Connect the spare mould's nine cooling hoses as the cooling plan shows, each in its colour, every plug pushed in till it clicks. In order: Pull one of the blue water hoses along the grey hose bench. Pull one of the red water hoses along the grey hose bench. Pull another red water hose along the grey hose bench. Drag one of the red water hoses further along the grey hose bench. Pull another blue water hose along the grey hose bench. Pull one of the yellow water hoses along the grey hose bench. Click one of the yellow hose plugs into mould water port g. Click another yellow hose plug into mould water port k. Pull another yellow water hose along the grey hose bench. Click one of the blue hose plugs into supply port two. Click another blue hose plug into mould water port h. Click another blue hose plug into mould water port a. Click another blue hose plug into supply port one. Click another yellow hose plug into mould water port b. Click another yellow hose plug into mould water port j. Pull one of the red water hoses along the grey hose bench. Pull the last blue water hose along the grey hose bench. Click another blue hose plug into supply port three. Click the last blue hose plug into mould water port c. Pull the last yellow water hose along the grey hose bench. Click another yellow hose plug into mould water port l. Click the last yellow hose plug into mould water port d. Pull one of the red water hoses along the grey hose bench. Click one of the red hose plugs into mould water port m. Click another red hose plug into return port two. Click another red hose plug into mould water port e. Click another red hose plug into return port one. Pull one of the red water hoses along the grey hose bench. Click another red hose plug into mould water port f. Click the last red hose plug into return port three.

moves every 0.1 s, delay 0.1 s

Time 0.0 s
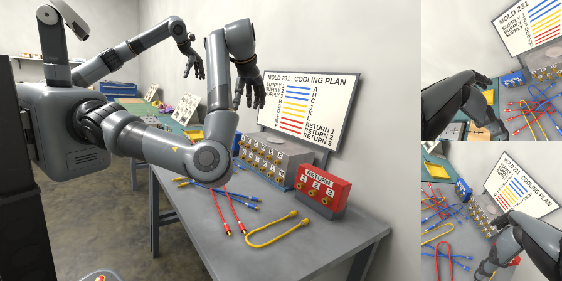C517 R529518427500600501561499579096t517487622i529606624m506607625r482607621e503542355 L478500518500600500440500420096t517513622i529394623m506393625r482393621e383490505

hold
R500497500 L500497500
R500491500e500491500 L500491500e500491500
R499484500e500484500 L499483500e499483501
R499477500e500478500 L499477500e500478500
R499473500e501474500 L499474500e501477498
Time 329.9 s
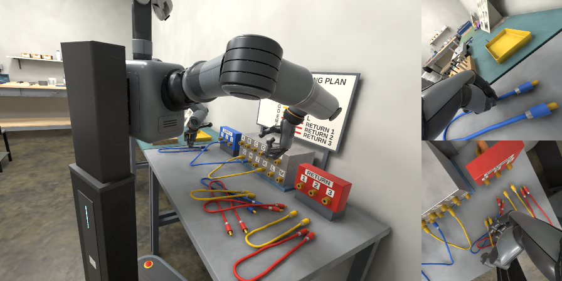C517 R553552432437550560536587466048t517514623i526579624m506579625r487540567e516493345 L475601562500600500548500412000t517452622i524445624m506452623r486457557e423492546

L500467500e490477498
L500479499
L500490500t504476487i499514494m500511493r500499498
Lt502484491i499510496m500507496
Lt501492495i500505498m500503498r500499498
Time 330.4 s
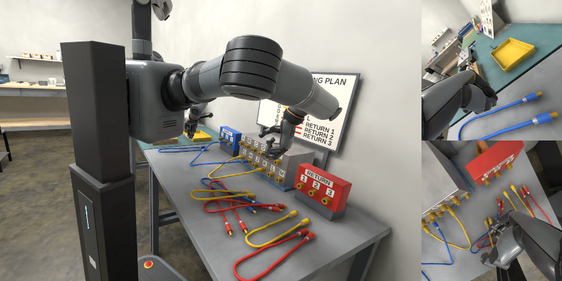C517 R553552432437550560536587466048t517514623i526579624m506579625r487540567e516493345 L475590562500600500547500412000t517453622i524445624m506451623r486457555e420485545

Lt500499498i500501499m500500501r500499498
L501501499t500502500i500499501m500498501r500499499
L506502497500502500500t499511501i501491501m500489502r500501502
L513502495501504500500t499525501i501485501m500475503r500504506
L523502492501506501500t500528501i502477500m500473501r500503511
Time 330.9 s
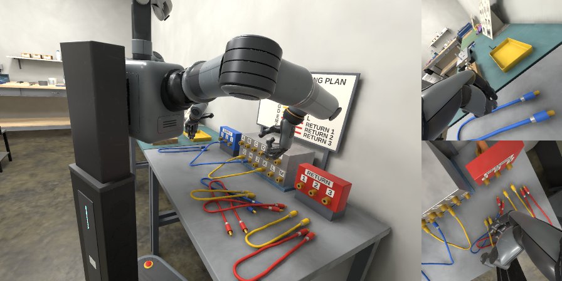C517 R553552432437550560536587466048t517514623i526579624m506579625r487540567e516493345 L478591561500600501545501411010t516464623i525437625m506439626r487458556e423486545

L530503490502507501500t500523500
L533506488502509501500t500512500m500491498r500500507
L530508489502509500500i500497500
L519509493502507500500t500501500
L508509497501504500500i500501500
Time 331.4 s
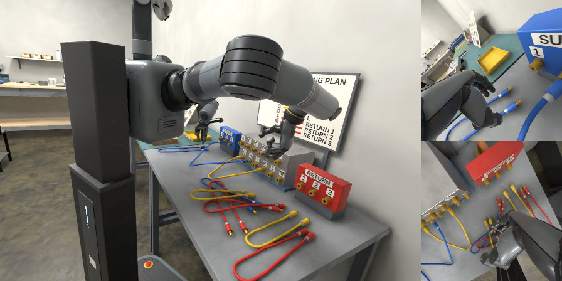C517 R554552432437550560536587466048t517514623i526579624m506579625r487540567e516493345 L494595556498600504531505405050t516487623i527420625m506420625r487460567e435491541

L502505499
Lm500501500
Lt501499501
hold
L500501501t500496501i500505500m500504500
L501506501t500491500i499510499m500510499
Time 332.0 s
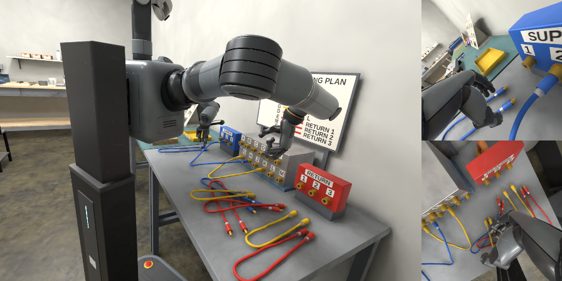C517 R553552432437550560536587466048t517514623i526579624m506579625r487540567e516493345 L494596556498600504530505405048t517486624i526421625m506421625r487460567e436492541

L502512502500499500500t500498500i500502500m500502500
L503518503t501488498i500506499m500506498r500500498
L503521502500499500500t500498500i500503500m500503500r500499500
L502519501t500497500i499506500m500505500
L500515500t500498501m500503501r500500501
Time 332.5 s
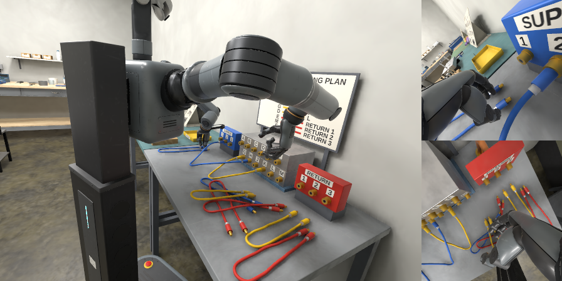C517 R553552432437550560536587466048t517514623i526579624m506579625r487540567e516493345 L496604557498600504532505405030t517476623i526430625m506430624r487460566e440499540

L500511500t501489498i500505499m500504499r500500499
L500509500t499500500i500501500m500501500r500501500
Lt500500501i500499500
Lt500502501
Lt500502501i500499500
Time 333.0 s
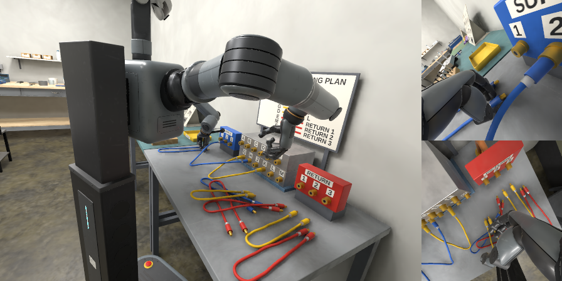C517 R553552431437550560536587466048t517514623i526579624m506579625r487540567e516493345 L496608557499600504532505405023t517473623i525433625m506432624r487460567e440501540

hold
Lt501497500i500504500m500503500
Lt501496500i500505500m500505500
Li500505500
Lt500496500i500505500m500505500
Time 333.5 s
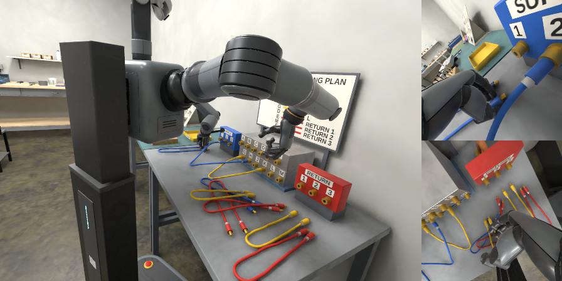C517 R553552432437550560536587466048t517514623i526579624m506579625r487540567e516493345 L496608557499600504532504405019t516472624i525436625m506436624r487460567e440501540

Lt500496500i500505500m500505500
Lt500495500i500505500m500505500
L498506502t501494500m500505500
Lt501499500i500500499m500505500
Lt502489497i500505498m500504498r500500499
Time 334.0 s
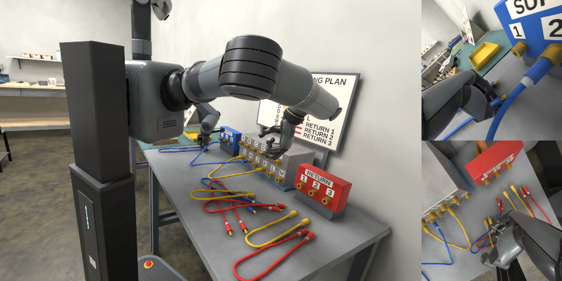C517 R553552432437550560536587466048t517514623i526579624m506579625r487540567e516493345 L496608557499600504532504405013t516471624i525441625m506442625r487460567e440501540

Lt503476492i499512496m500509495r500500497
Lt504464485i499517494m500513492
Lt505464484i499517493m500513492r500500497
Lt505464484i499518493m500514493r500500497
Lm500515492r500500497
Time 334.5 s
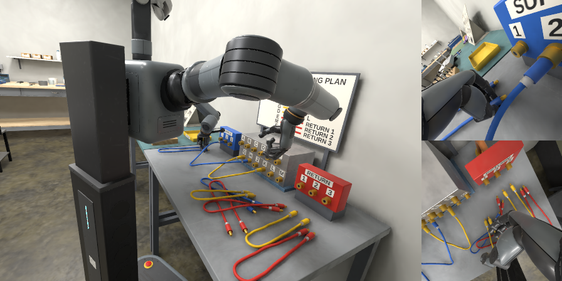C517 R553552432437550560536587466048t517514623i526579624m506579625r487540567e516493345 L496608557499600504531504405009t516469623i524442625m506444624r487460563e440501540

Lr500500497
Lt505464484i498519492r500500497
L498504502501500500500
L497499502501500498500m500516492r500499498
L497491502502500495500
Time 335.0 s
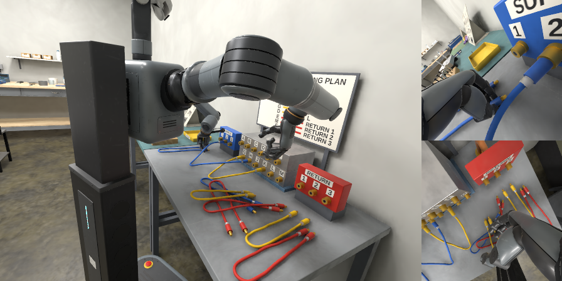C517 R553552432437550560536587466048t517514623i526579624m506579625r487540567e516493345 L496608557500600505531505405009t516468624i524442625m506444624r487460559e440500540

L498479500503500492500
L498473499503500491500t506464484r500499499
L499477499502500492500
L499486499501499495500
L500494500501500498500i498520492m500517491r500499499
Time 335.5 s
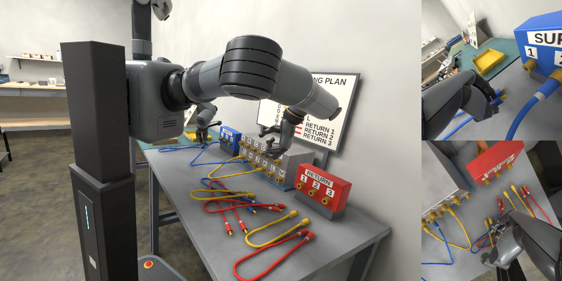C517 R553552432437550560536587466048t517514623i526579624m506579625r487540567e516493345 L495597557513599510532505406009t515468623i524442625m506443625r487458557e434492542

hold
hold
hold
L495495497500501498500
L491489494500503495500
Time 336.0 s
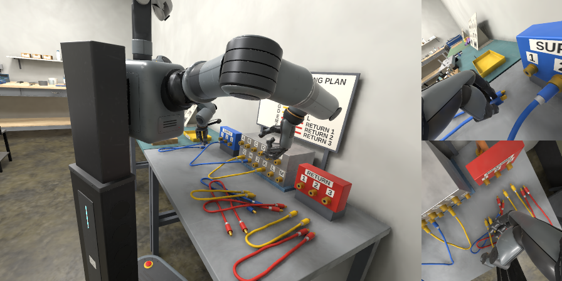C517 R553552432437550560536587466048t517514623i526579624m506579625r487540567e516493345 L495596557515598510532505405009t515468623i524442625m506443625r486458557e432490542

L484480488501505491500
L478472482501507488500
L478468474500508487500e468470501
L483470466500507487500
L492475459500505489500
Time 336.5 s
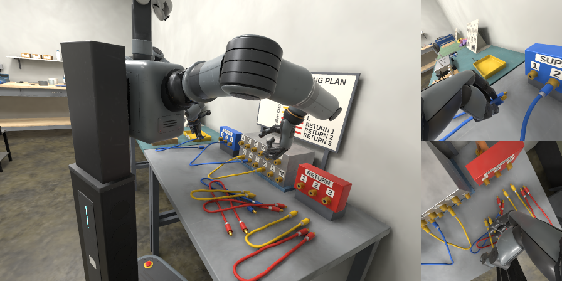C517 R553552432437550560536587466048t517514623i526579624m506579625r487540567e516493345 L487582547536593509521501402009t515468623i524442625m506443625r486458557e418477543

L502481456499503492500
L511486455499500495500
L517490454499498496500
L523493456499496496500
L528494460498494497500
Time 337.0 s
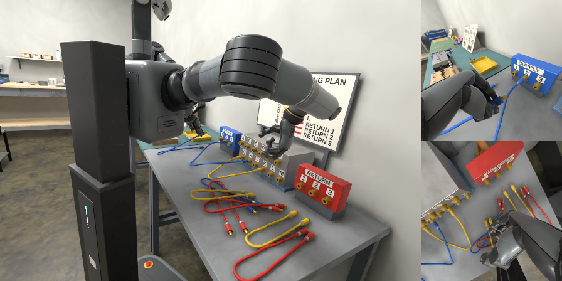C517 R553552432437550560536587466048t517514623i526579624m506579625r487540567e516493345 L493573522548587508520498402009t515468623i524442625m506443625r486458557e430477539

L535494469498491500500
L539494479497488503500
L536497489495489507500
L531499498494491511500
L525501503493493514500
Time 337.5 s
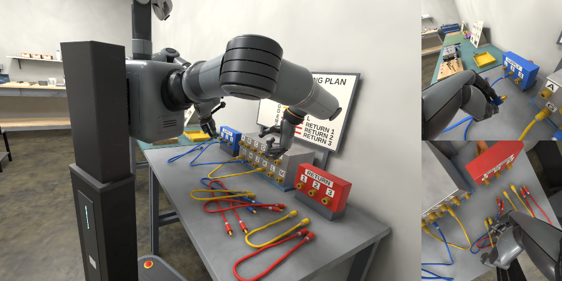C517 R554552432437550560536587466048t517514623i526579624m506579625r487540567e516493345 L512571511540591512538495408009t515468623i524442625m506443625r486458557e448484531

L521503504491494515500
L519506504491496514500
L519509503491497514500
L518513502491498514500
L516515501492498513500
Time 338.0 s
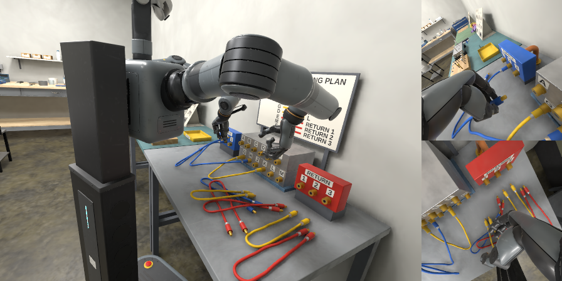C517 R553552432437550560536587466048t517514623i526579624m506579625r487540567e516493345 L523575512513599497549491413009t515468623i524442625m506443625r486458557e457493526

L513513501494499509500
L509510501496500505500
L504505501498500502500
hold
hold
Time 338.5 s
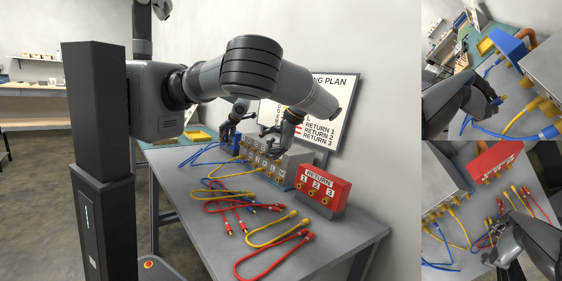C517 R554552432437550560536587466048t517514623i526579624m506579625r487540567e516493345 L527580513500599488552490415009t515468623i524442625m506443625r486458557e461500521

L506500503501500499500
L513500506501500498500
L516501507
L516500508501500498500
L511500506
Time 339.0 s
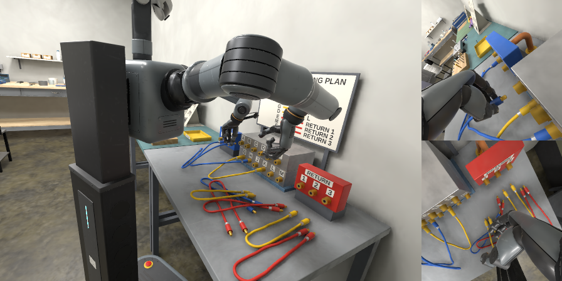C517 R554552432437550560536587466048t517514623i526579624m506579625r487540567e516493345 L533581515502599489551490415009t515468623i524442625m506443625r486458557e464501518

L507499504
L505500502
L505500502
L505500502
L504499502
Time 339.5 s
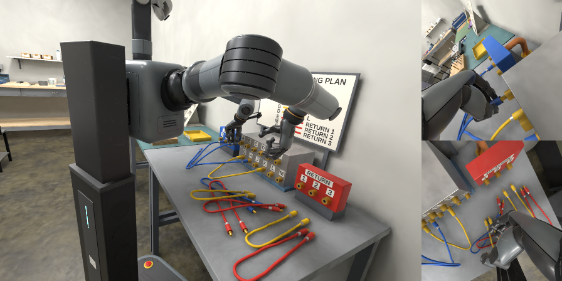C517 R553552432437550560536587466048t517514623i526579624m506579625r487540567e516493345 L537581518503599490551490415009t515468623i524442625m506443625r486458557e466503515

hold
hold
hold
L502500501500498500500
L503500501500495500500
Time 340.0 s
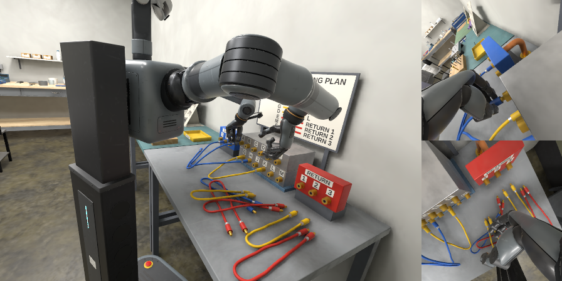C517 R553552432437550560536587466048t517514623i526579624m506579625r487540567e516493345 L537581518503599490551490415009t515468623i524442625m506443625r486458557e466503515

L505499501499496500500
L507499502498499499500
L507500503498500499500
L507500503498500498500
L508499503498500498500
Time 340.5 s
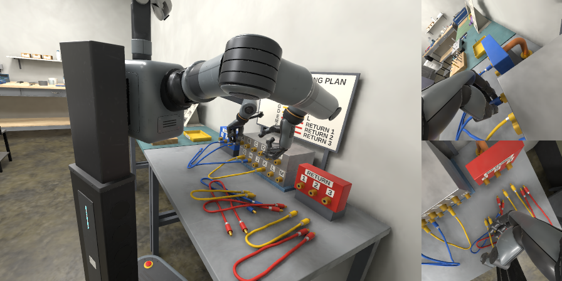C517 R553552432437550560536587466048t517514623i526579624m506579625r487540567e516493345 L539580518504599487555487417009t514467623i524442626m506442625r486458557e467505513

L509500503498500498500
L510500502498500498500
L508500501498500498500
R502501500 L506500502498500498500
L506501503498501498500
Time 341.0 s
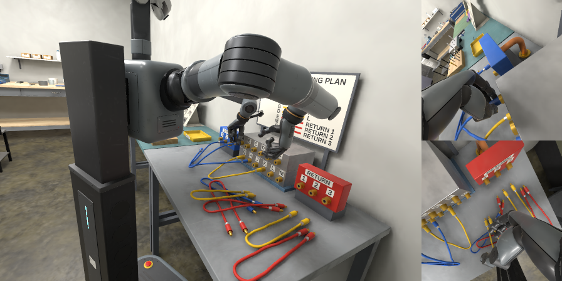C517 R553552432437550560536587466048t517514623i526579624m506579625r487540567e516493345 L540580519506598484555483418009t514467623i524442626m506442625r486458557e467505514

L506501504498501498500
L506501505498500498500
L506501506498500498500
L507501507498500498500
L508501506498500498500
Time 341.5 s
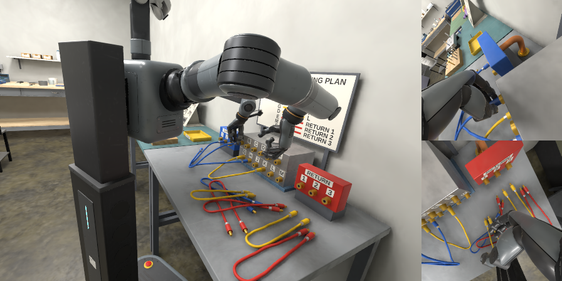C517 R553552432437550560536587466048t517514623i526579624m506579625r487540567e516493345 L540580519508598480554479419009t514467623i524442626m506442625r486458557e465505516

L508501504498500498500
L505501503
L502501502
L499501500
L497501499
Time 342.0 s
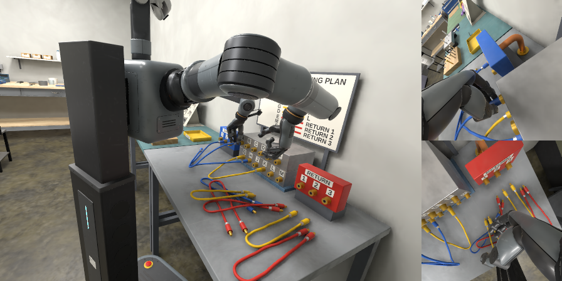C517 R553552432437550560536587466048t517514623i526579624m506579625r487540567e516493345 L540580519509597478554476419009t514467623i524442626m506442625r486458557e464504518

L497501499
hold
R499499501 L497500500
hold
Lt506465485
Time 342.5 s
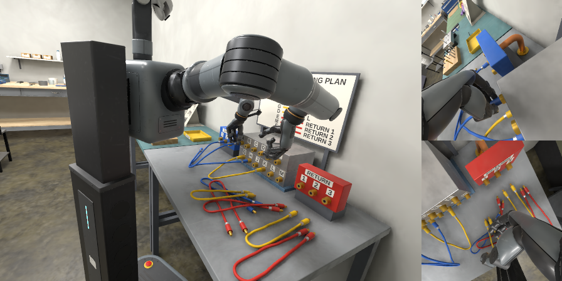C517 R554552432437550560536587466048t517514623i526579624m506579625r487540567e516493345 L540581519510597478554476419009t515468624i524442626m506443625r486458557e463504519

L498500500t504475491i499511495m500510494r500500502
L500500500t503497498i501493499m500495498r500502506
R499500499 Lt502512500i501485499m500487499r500501506
L499499500t502515500m500485500r500501506
L499495501501501500500t501516500i501488500m500486501r500501505
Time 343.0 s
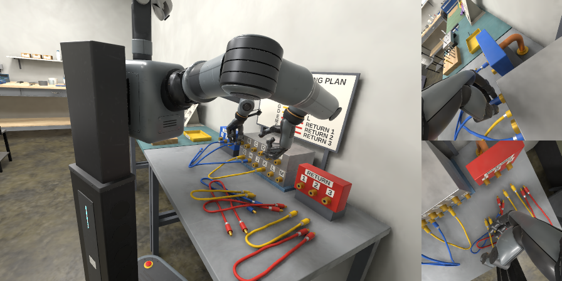C517 R553552432437550560536587466048t517514623i526579624m506579625r487540567e516493345 L540580519510597478554476419022t517472623i525433625m506435624r487459562e464504519

L497491499502502500500t500507500m500493501
L491486495504502501500t500501500i500498500m500498500
L485484490506503502500
L479487486507504502500
L476491485507504501500
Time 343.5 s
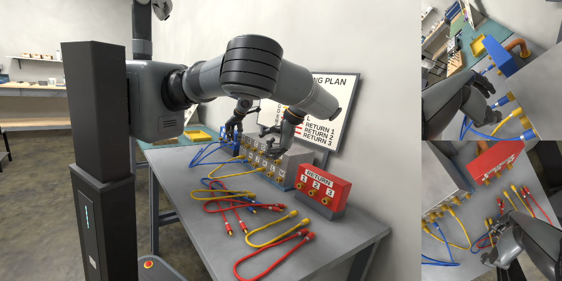C517 R554552432437550560536587466048t517514623i526579624m506579625r487540567e516493345 L535574516507599485551483415040t517482623i526425625m506425624r487460566e461497522

L480495489505503501500
L487497493503502502500
L494498496
hold
L500500500
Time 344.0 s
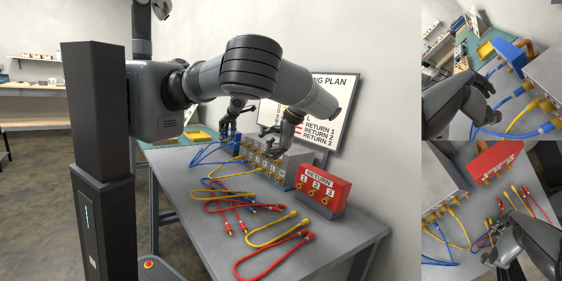C517 R554552432437550560536587466048t517514623i526579624m506579625r487540567e516493345 L527572511505599491547490412040t517482623i526425625m506425624r487460566e459493523

hold
L499501501t500502500i500497500m500497500
L497502503500498500500t500504500i500496500m500496500
L494504508500495500500
L488506516501491500500
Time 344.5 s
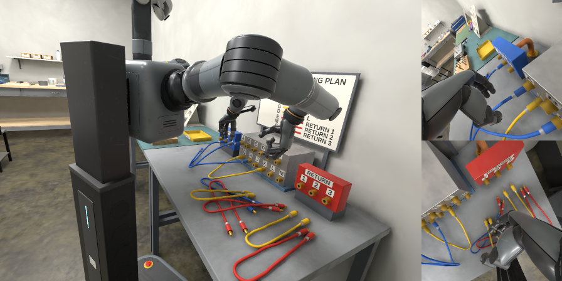C517 R554552432437550560536587466048t517514623i526579624m506579625r487540567e516493345 L526573512505599491549490413045t517484623i526423625m506422624r487460566e459494524

L481508523501487501500
L476507529501484501500
L474504534501483501500
L472500536501483502500
L471498537502484502500
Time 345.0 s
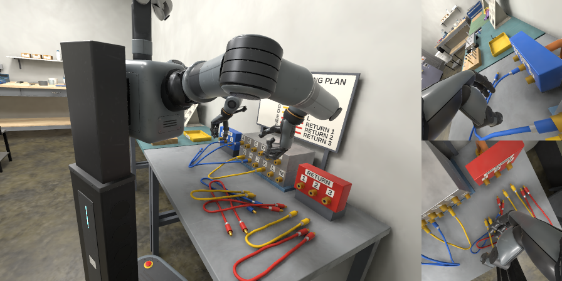C517 R554552432437550560536587466048t517514623i526579624m506579625r487540567e516493345 L514576527506600495571492430048t517485623i526422625m506421624r487460566e449495533

L471498538502484502500
L472500537501483502500
L474505533501483502500
L477511529501483502500
L482520524501483502500
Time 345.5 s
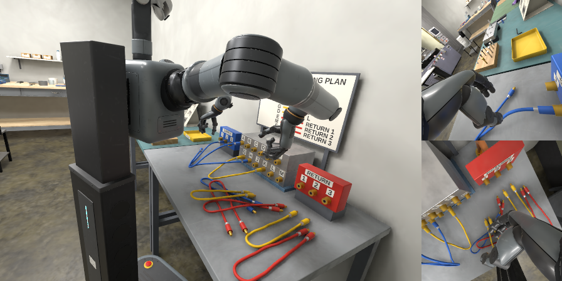C517 R553552432437550560536587466048t517514623i526579624m506579625r487540567e516493345 L498577546503600499590496456048t517485623i526422625m506421624r487460566e438496541

L487527519501483502500
L491533513500484502500
L494536508500486501500
L497529504501490501500
L499518501501494500500
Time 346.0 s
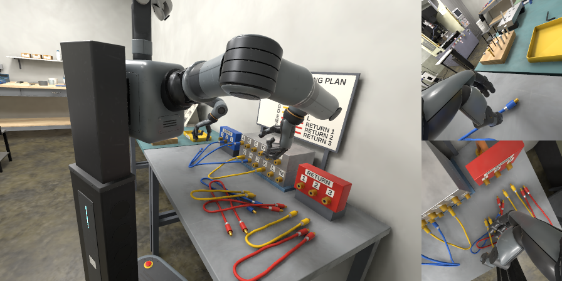C517 R554552432437550560536587466048t517514623i526579624m506579625r487540567e516493345 L491593553500600500599500484048t517485623i526422625m506421624r487460566e440509540

L499508500
hold
L500499500500500500500
hold
hold
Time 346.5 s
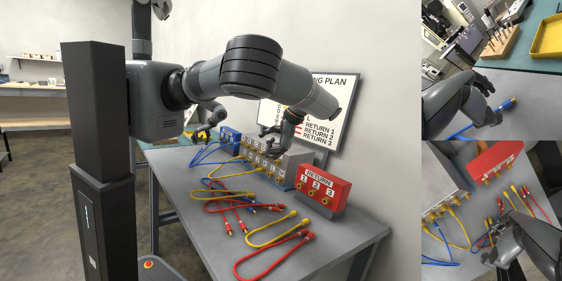C517 R553552432437550560536587466048t517514623i526579624m506579625r487540567e516493345 L491596553500600500599500488048t517485623i526422625m506421624r487460566e440510540

L501509502t500496500i500503500m500503500
L501517504500501500500t500490500i499508500m500508500
L500522504t500498500i500502500m500502500
L500523503t500490499i500504500m500504499r500500499
L500520502t500499500m500502500r500500501
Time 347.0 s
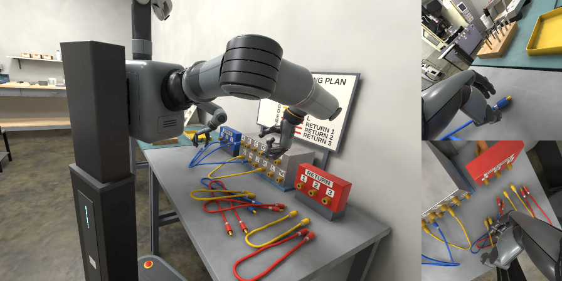C517 R554552432437550560536587466048t517514623i526579624m506579625r487540567e516493345 L492604555500600500599500487037t517480624i526426625m506426624r487460566e442516538

L500514500t500497500i500505500m500504500
L500507500t500498500i500505500m500504500r500500501
L500505499t500499500i500502500m500502500
Lt501486497i499507498m500506498r500500498
Lt502474492i499513496m500511496r500500497
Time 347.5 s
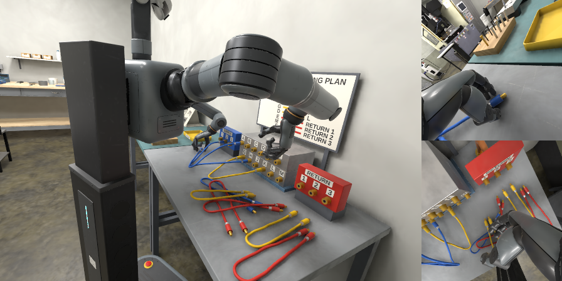C517 R553552432437550560536587466048t517514623i526579624m506579625r487540567e516493345 L491608555500600501599500487030t517476623i526429625m506430624r487460567e443518537

Lt503468489i499517496m500514495r500500497
Lt503476490i499513497m500511496r500500497
L500503500i499514497m500511497r500500497
Lt503477490i499515496m500512496r500500497
Li499516495m500513495r500500497
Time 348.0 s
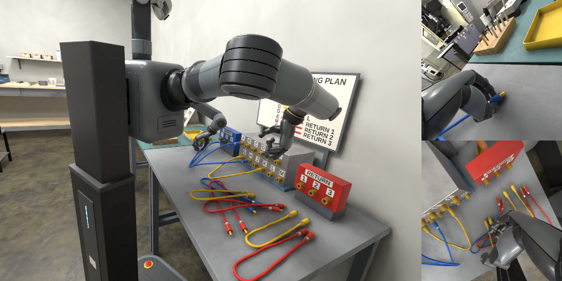C517 R553552432437550560536587466048t517514623i526579624m506579625r487540567e516493345 L491608555500600501599500487010t517463621i525436623m506437623r487460562e443518537

Lt504475489i499517495m500514495r500500497
L501503500
L501499499501501499500t504474488m500514494r500499498
L500492499504501499500
L500480499508500498500t504473488i499518494m500515494r500499498
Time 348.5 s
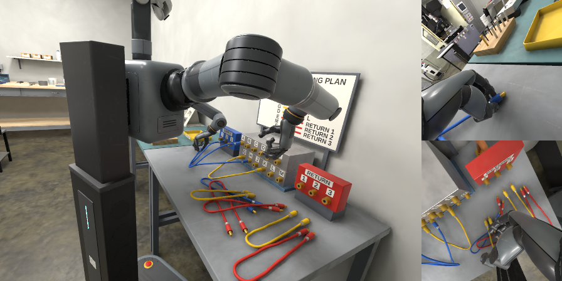C517 R553552432437550560536587466048t517514623i526579624m506579625r487540567e516493345 L492608555500600503599500486009t517463621i525436624m506439623r487459558e443516538

L500472498510500498500
R499499499 L499476498509500498500
L499485499506499499500t504471487i498518494m500515493r500498499
L500493500
hold
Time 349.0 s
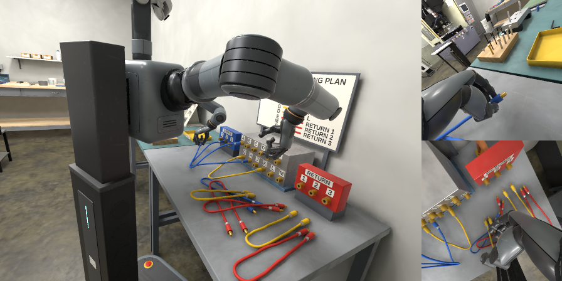C517 R553552432437550560536587466048t517514623i526579624m506579625r487540567e516493345 L492597555502598517599500487009t517464622i525437625m506440624r486458556e441508540

L500500500500500500500t504470486i498519493m500515493
hold
L500498500
L501492500500501500500
L502486501500502500500
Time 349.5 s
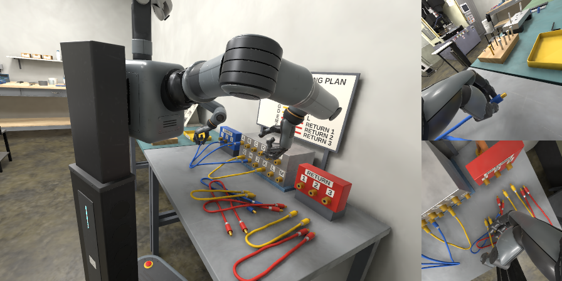C517 R553552432437550560536587466048t517514623i526579624m506579625r487540567e516493345 L492596555502598517599500487009t517464622i525438625m506440624r486457556e441507540

L503480501500507499500
L504477501500513499500
L504481501499517499500
L503488501498518499500
L503493502498518499500e492486503
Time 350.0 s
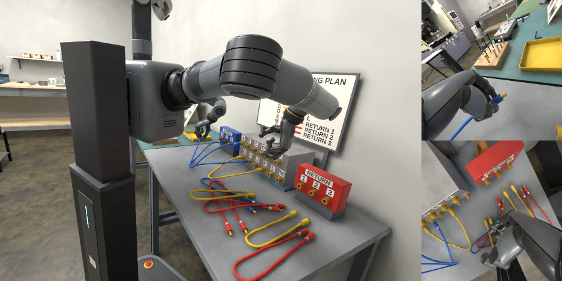C517 R553552432437550560536587466048t517514623i526579624m506579625r487540567e516493345 L494586556508599515594498466009t517464622i525438625m506440624r486457556e437498542

L504495502498518499500e493486502
L504497501498518499500
L503499502498518499500
L504500502497518500500
L504501502496518500500
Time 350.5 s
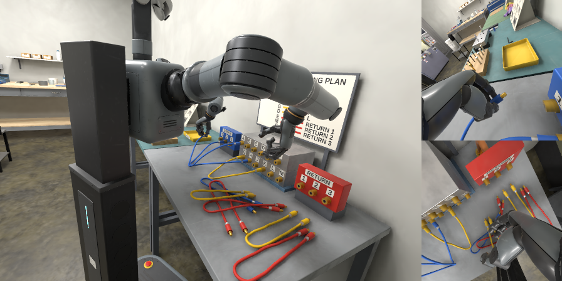C517 R554552432437550560536587466048t517514623i526579624m506579625r487540567e516493345 L496584556514599507577494436009t517464622i525438625m506440624r486457556e433493543

L505503502496518501500
L506505503496517503500
L508509504495515505500
L510512504494513506500
L510512504495508506500
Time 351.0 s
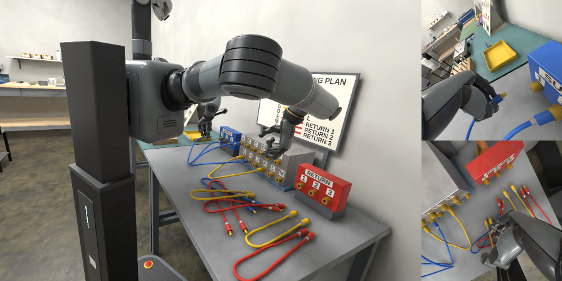C517 R553552432437550560536587466048t517514623i526579624m506579625r487540567e516493345 L499588558508599494553491416009t517464622i525438625m506440624r486457556e432495543

L508510503497503505500
L504506501
hold
L499499501500501500500
hold
